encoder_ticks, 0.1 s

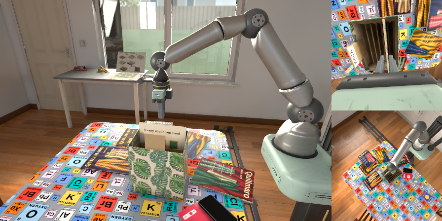R joints 19 32 28 89 -16 64 16, 591 5 331, -2 0 -100, -6 -100 0, 13. Torso joints 584. Base. Camera 463 765 691, 13 -90 -40, -99 -15 0
2262,2416,2362,3061,1864,2774,2234,13,584,0,0,2048

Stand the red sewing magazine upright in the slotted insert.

2272,2418,2377,3059,1857,2779,2239,13,583,0,0,2048
